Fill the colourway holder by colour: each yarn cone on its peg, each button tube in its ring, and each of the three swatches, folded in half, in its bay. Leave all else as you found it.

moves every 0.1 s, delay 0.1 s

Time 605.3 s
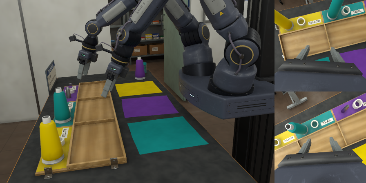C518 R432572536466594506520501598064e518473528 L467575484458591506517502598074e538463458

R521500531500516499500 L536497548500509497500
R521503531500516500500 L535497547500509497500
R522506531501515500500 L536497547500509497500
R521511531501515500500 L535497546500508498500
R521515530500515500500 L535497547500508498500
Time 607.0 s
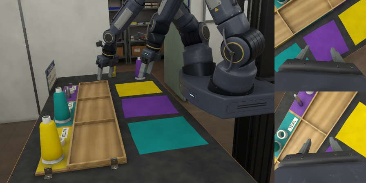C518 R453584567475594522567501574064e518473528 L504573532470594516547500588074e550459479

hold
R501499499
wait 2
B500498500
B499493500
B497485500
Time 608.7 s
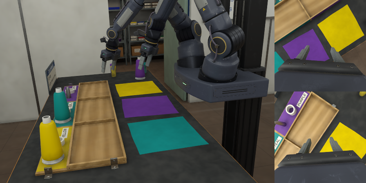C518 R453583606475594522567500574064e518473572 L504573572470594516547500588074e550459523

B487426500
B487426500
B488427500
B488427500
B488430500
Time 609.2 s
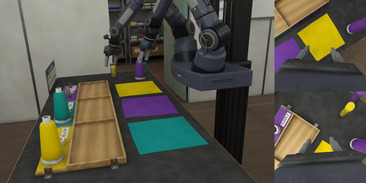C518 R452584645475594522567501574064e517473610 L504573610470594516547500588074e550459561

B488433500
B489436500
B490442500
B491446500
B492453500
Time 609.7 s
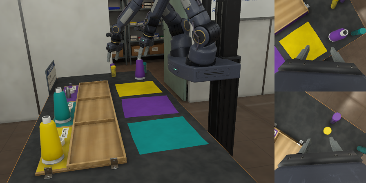C518 R452584683475594522567501574064e517473645 L504573649470594516547500588074e550459596

B493460500
B494466500
B495474500
B497482500
B498490500
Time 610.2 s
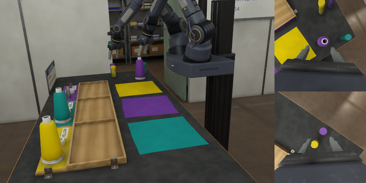C518 R452584704475594522567501574064e517473665 L504573669470594516547500588074e550459616

hold
hold
hold
hold
hold
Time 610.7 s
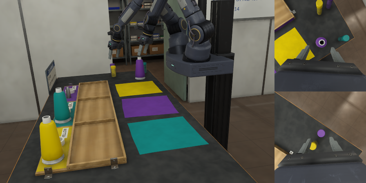C518 R452584706475594522567500574064e517473667 L504573671470594516547500588074e550459619

R500504501 L500504500
R499509503501501500500 L498509501
R499511504 L498511501
R499508503 L498509501
R501504502500501501500 L500505500
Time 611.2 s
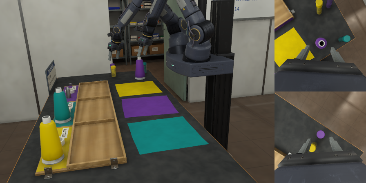C518 R452587707475594523568500574064e515475667 L503576672470594516547500588074e548460621

hold
hold
hold
hold
R497509502 L498509503500500501500
R494519506500499500500 L495520507
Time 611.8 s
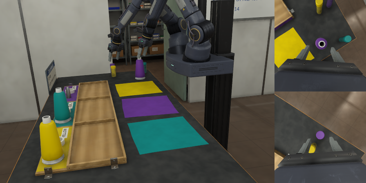C518 R452588708475594523568500573064e514476668 L502577672470594516547500588074e548461622

R492528509 L492528509
R492529508 L491530508
R494526506 L492526505
R496520505500499500465 L494520503500500501472
R498511503 L497511502
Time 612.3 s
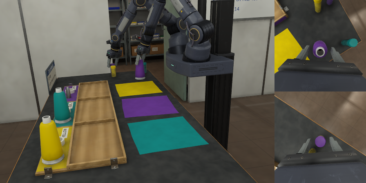C518 R448601711475594523568500573064e504484672 L498590676470594516547500588074e543469634

R500504501500500500500 L500505501
hold
hold
R501499499
hold
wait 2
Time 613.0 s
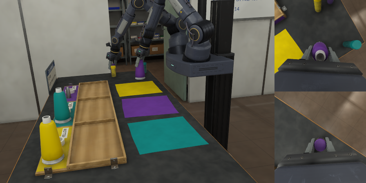C518 R447604712475594523568500574035e502487673 L497594676469594515547501588053e542471638

hold
L501498500
R501498500 L501488499
R501497500 L500475496
R501495499 L497467483500497500500
R501495499 L493468468500494500500
R501494499 L489477454500492500500
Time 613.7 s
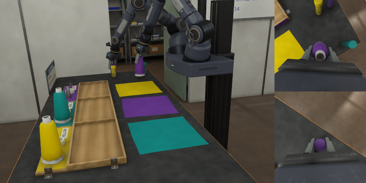C518 R447604712475594523568500574035e502486673 L497587675469594516547501589053e543466630

R501494500 L487486447500491500500
R501493500 L486491443500490500500
R501493500 L485492442500489500500
R501493500 L486492443500490500500
R501492500 L485492441500490500500
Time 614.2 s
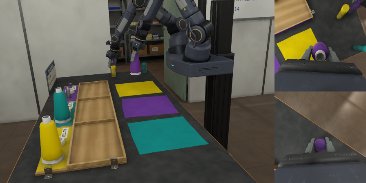C518 R447601712475594523568500574035e504484673 L490578651467594511532500595053e544460611

R501492499 L486492443500490500500
R501492499 L486492444500490500500
R501492500 L485491443500490500500
R501492500 L485491444500490500500
R501493500 L486491443499489500500
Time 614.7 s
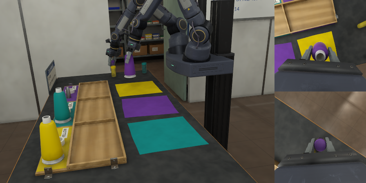C518 R447597712475594523567500574035e506482673 L480574618466594505513500599053e545459593

R501493500 L486492444499489501500
R501493500 L486492443500490500500
R501494500 L485492443500490500500
R501495500 L485491443500490500500
R501496501 L486491444500490501500e500508477
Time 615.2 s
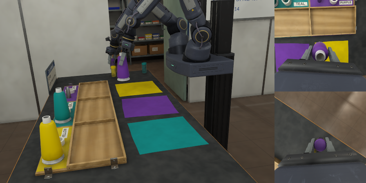C518 R447594712475594523567500574035e507480672 L472571589466594498494500600053e547461579

R501496501 L486491445500490501500e498509478
R501496501 L487492449499491500500e496509483
R501497500 L490494461499493500500
R501498501 L494495472500495500500
L497497486500497501500
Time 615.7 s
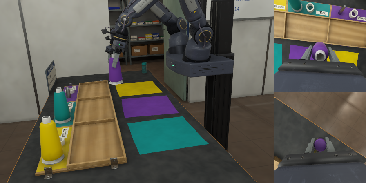C518 R447593712475594523567500574035e508480672 L464567562467594492478500598053e547464569

L500498496
R501499500
hold
hold
hold
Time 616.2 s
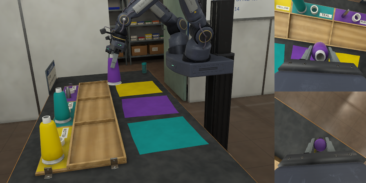C518 R447592712475594523567500574035e508479672 L463567558466594492476500597053e547465568

hold
R501500501 L501499502
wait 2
R501499501
hold
B504500495
B515501483
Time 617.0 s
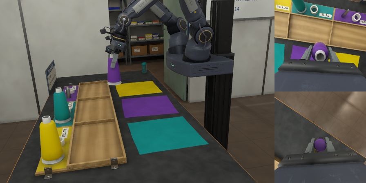C518 R447592712475594523567500574035e508479672 L463567559466594492476500597053e546465568

B531502465
B544502451
B549502446
B547502448
B536502459
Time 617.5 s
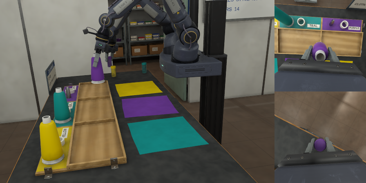C518 R439593727478594526576500565035e495480680 L436567573465594496489500599053e520465572

L505496500 B521501476
hold
hold
L502498500500500500500
hold
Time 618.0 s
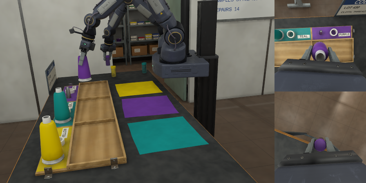C518 R437592736480594528581500558035e488479685 L421566583465594499496500600053e505465575

hold
hold
hold
hold
hold
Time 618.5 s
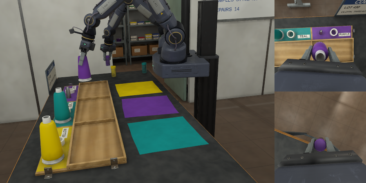C518 R436592736480594528581500558035e488479685 L421567583465594499496500600053e504465575

hold
hold
L490498500
L478497500
L464496499
L457496499
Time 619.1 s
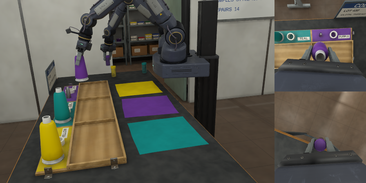C518 R436592736480594528581500558035e488479685 L416566583466594499496500600053e501467576

L456502499
L462510498500499500500
L474520499
L487528500
L497532500
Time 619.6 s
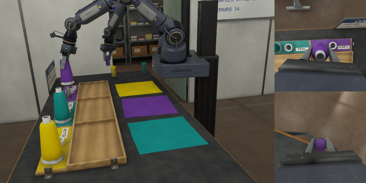C518 R436592736480594528581500558035e488479685 L395572582466594499495500600053e486480578

L501533500
L502531500
L502528501
L501523500
L501516500
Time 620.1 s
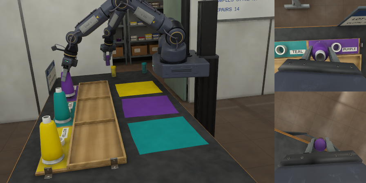C518 R436592736480594528581500558035e488479685 L395588582466594499495500600053e480488578

L501508500
hold
L502500500
hold
L501501500500500500521
hold
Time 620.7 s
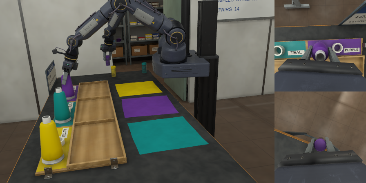C518 R436592736480594528581500558035e488479685 L395592582465594498495500600053e479490578

hold
hold
hold
hold
L502496500
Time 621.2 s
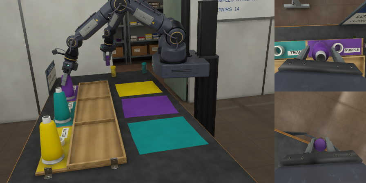C518 R436592736480594528581500558035e488479685 L395592582466594498495500600074e479490579

L505488501
R500499500 L510477501500500500490
R498498500500496500500 L518468502
R494497500500492500500 L527467504500501500500
R489495500500487500500 L539476507
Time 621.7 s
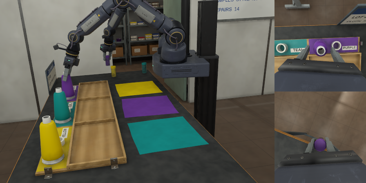C518 R436592736480594527580500560035e488479685 L399584582466594498495500600073e483483578

R486494500500484500500 L548487511500502500500
R485494500500482500500 L548496521500504500500
R484494499500481501500 L544499532500505500500
R484495499499482501500 L536500541500506500500
R484494499499481500500 L530499548501508501500
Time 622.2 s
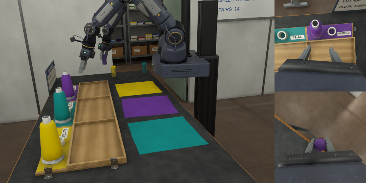C518 R428590736473594521560499580035e489477695 L420578591465594500500500600064e497468580

R484494500500481500500 L526499552501508501500
R484494499500481500500 L526499551500508501500
R484494499500481500500 L526500552500508501500
R485493499500481500500 L525500551500509501500
R486494499500482501500 L525500550501508501500
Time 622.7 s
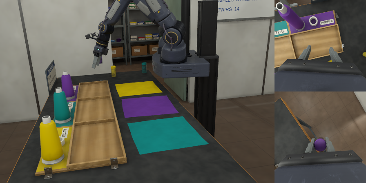C518 R419587736468594510530500595035e490476708 L435578616463593506514500599064e503462594

R485493499500482501500 L526499551501508501500
R486494499500482500500 L525499551501508501500
R487494498500483500500 L525499551500508501500
R490496498500487500500 L525499552500508501500
R493496499500492500500 L525500551500508501500
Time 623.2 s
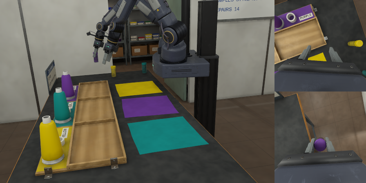C518 R412584736466594500498500600035e490479718 L448578642463592512529499596064e508460611

R497497499500496500500 L521503551501509501500
L516506552501509501500e501508528
L510510553501509501500
L505513553501509501500
R501499499 L498516550501508501500
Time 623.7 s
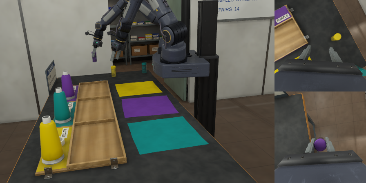C518 R410584736466594497490500600035e489480720 L457580667463592517541500591064e512463627

L494517545501507501500
L493515534500506501500
L494510522500504501500
L497505511
hold
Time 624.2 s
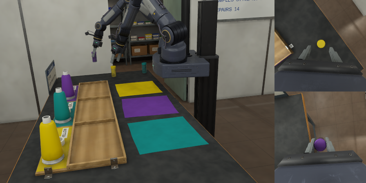C518 R410584736466594497490500600035e489480719 L455588690465591522553500585064e507473640

hold
hold
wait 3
R501499498 L501499498
R501499498500499500500
hold
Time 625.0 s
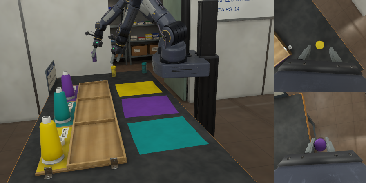C518 R410584735466594497490500600035e489480719 L455589691464591522553500585064e507473641

R501498499
hold
L500501499
L498509500
L494518502
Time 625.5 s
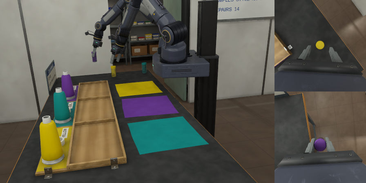C518 R410584735466594496490500599035e489480720 L455589691464591522553500585064e507473641

L492526504501500500500
L490528505
L491525504
L493519503500500501466
L497510502
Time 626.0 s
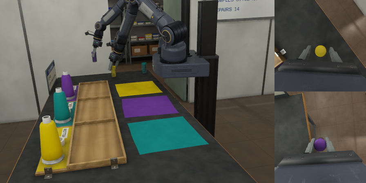C518 R410584735466594496490500599035e489480720 L450602694465591523553500585064e501483647

L499504501
L500500500
hold
hold
hold
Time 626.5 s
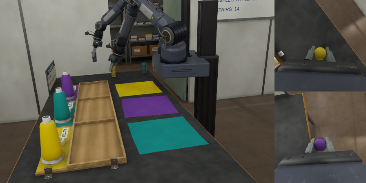C518 R410584735466594496490500599035e489480720 L449604694464590523553500585035e501486650

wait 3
L501498499
L501492499
L501484499
L501477499
L501475499
L501478499
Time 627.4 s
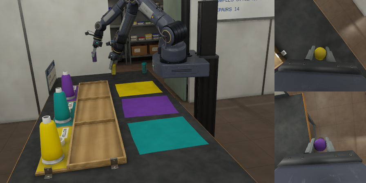C518 R410584735466594496490500599035e489480720 L449599694464590523553500585035e502482647

L501484500
L501491499
hold
hold
hold
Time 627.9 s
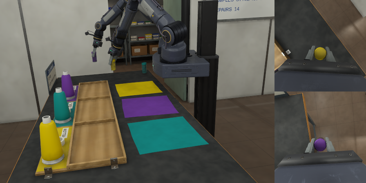C518 R410584735466594496490500599035e489480720 L449592694464590523553500585035e502478643

B500502501
B499509503
B497520506
B495532510
L501498497 B493541513
B492550516
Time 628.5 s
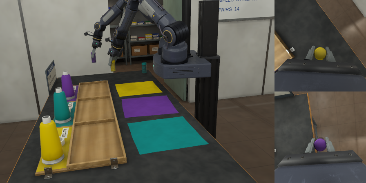C518 R409584726466594496488500599035e489480711 L449592685464591522552500586035e503478635

B491556518
B489563521
B488568523
B488570523
B488571523
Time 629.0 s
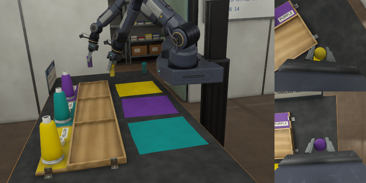C518 R409584690467594494482500598035e489480676 L451592652462591520547500588035e509478601

B489568522
B489566522
B490561520
B491556518
B492549516
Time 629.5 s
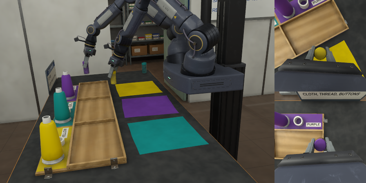C518 R411584641467594491474500597035e493480635 L457592607461590517539500592035e518478561

B493540513
B495529510
B497518506
B499508503
hold
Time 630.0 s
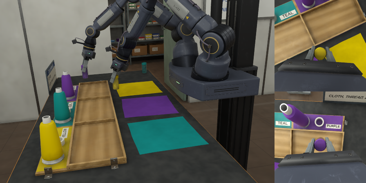C518 R415583612468594490469500595035e496480613 L462592580460590515535500594035e525478541

hold
hold
hold
hold
R491500496
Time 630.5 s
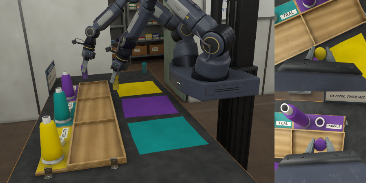C518 R415584611468594490469500595035e496480613 L462592579460591515535500594035e525478540

R479502494
R465505490
R457507489
R458512488
R463517489
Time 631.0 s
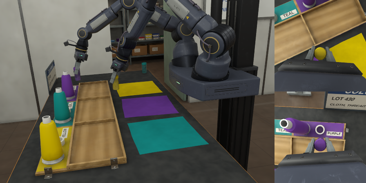C518 R402586608468594490469500595035e489491609 L462592579460590515535500594035e525478540

R477519493
R489518496
R497509499
R500502499
hold
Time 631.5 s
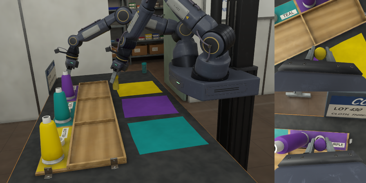C518 R390595606468594489469500595035e481507607 L462592579460590515535500594035e525478540

hold
hold
R503504497501501500500
R504509496
R504513496500501501500
R503513498
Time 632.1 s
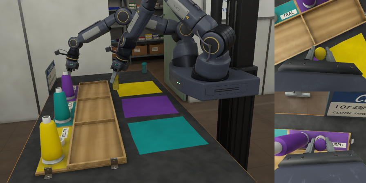C518 R391597605468594491470499595035e481508606 L462592579460590515535500594035e525478540

R502513499
R501510499
hold
R502502500
hold
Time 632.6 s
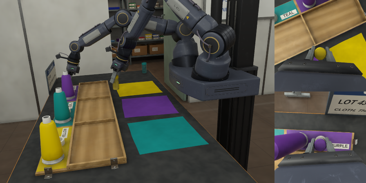C518 R391602605467594490471500596035e480510607 L462592579460590515535500594035e525478540

hold
R502502500501500499522
hold
hold
hold
hold
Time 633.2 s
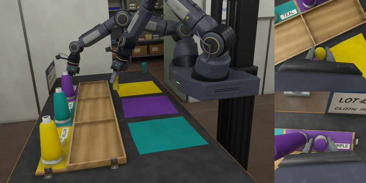C518 R391603605468594490471500596056e480511606 L462592579460591515535500594035e525478540

hold
R503492500
R507481501
R514470505500501501507 L500499493500499500500
R522464511500502501500 L498498481500497500500
